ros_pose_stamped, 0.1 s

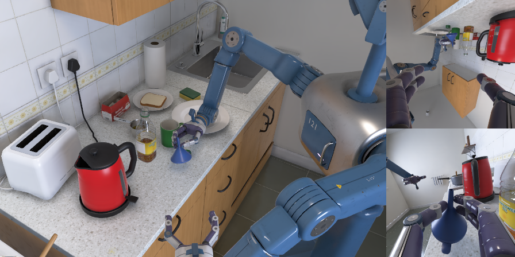R 529 -282 122, 69 73 0, 72 -68 -17, 12, tips 0 -14 145, 12 13 147, -12 17 147. L 591 106 183, -17 -98 0, 98 -17 1, 100, tips 0 60 145, 12 -58 146, -12 -58 146. Camera 765 667 942, -23 -76 -61, -97 26 4
right_pose: {position: {x: 0.5287, y: -0.2822, z: 0.1217}, orientation: {x: -0.672, y: -0.223, z: -0.622, w: 0.335}}
right_gripper: {position: 0.0118}
right_thumb: {thumb_x: 0.0000, thumb_y: -0.0139, thumb_z: 0.1452}
right_index: {index_x: 0.0115, index_y: 0.0132, index_z: 0.1467}
right_middle: {middle_x: -0.0115, middle_y: 0.0167, middle_z: 0.1466}
left_pose: {position: {x: 0.5907, y: 0.1055, z: 0.1835}, orientation: {x: 0.542, y: 0.452, z: -0.541, w: 0.458}}
left_gripper: {position: 0.1005}
left_thumb: {thumb_x: 0.0000, thumb_y: 0.0596, thumb_z: 0.1453}
left_index: {index_x: 0.0115, index_y: -0.0580, index_z: 0.1463}
left_middle: {middle_x: -0.0115, middle_y: -0.0581, middle_z: 0.1464}

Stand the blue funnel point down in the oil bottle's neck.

right_pose: {position: {x: 0.5345, y: -0.2832, z: 0.1480}, orientation: {x: -0.663, y: -0.098, z: -0.608, w: 0.426}}
right_gripper: {position: 0.0000}
right_thumb: {thumb_x: 0.0000, thumb_y: -0.0104, thumb_z: 0.1440}
right_index: {index_x: 0.0115, index_y: 0.0108, index_z: 0.1455}
right_middle: {middle_x: -0.0115, middle_y: 0.0150, middle_z: 0.1458}
left_pose: {position: {x: 0.5919, y: 0.1058, z: 0.1828}, orientation: {x: 0.542, y: 0.452, z: -0.541, w: 0.457}}
left_gripper: {position: 0.1007}
left_index: {index_x: 0.0115, index_y: -0.0580, index_z: 0.1462}
left_middle: {middle_x: -0.0115, middle_y: -0.0581, middle_z: 0.1463}
